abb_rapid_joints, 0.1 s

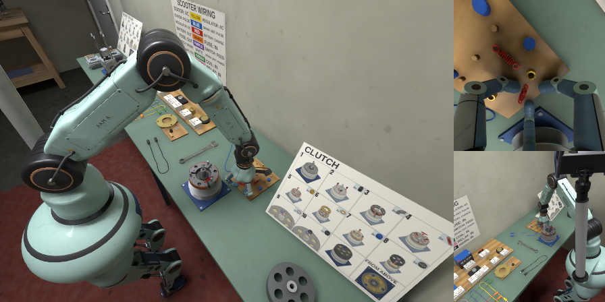R joints 22 43 103 6 28 139, 445 -187 8, 0 1 -100, -97 -23 0, 32, tips 0 -24 132, 21 12 132, -21 12 133. Torso joints 289. Base. Camera 109 -535 736, 41 55 -73, 79 -61 -2
MoveAbsJ [21.8,43.4,102.7,6.2,27.8,139.3], vmax, fine, tool0;
g_MoveTo 32.1;
Set_thumb [0.0,-24.2,132.5];
Set_index [21.0,12.3,132.1];
Set_middle [-20.5,11.8,132.6];
Set_torso [289.4];
Set_base [0.0,0.0,0.0];

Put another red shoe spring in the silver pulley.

g_MoveTo 27.0;
Set_thumb [0.0,-19.2,132.5];
Set_index [17.0,10.3,132.1];
Set_middle [-16.5,9.8,132.6];
Set_base [-0.1,0.0,0.0];
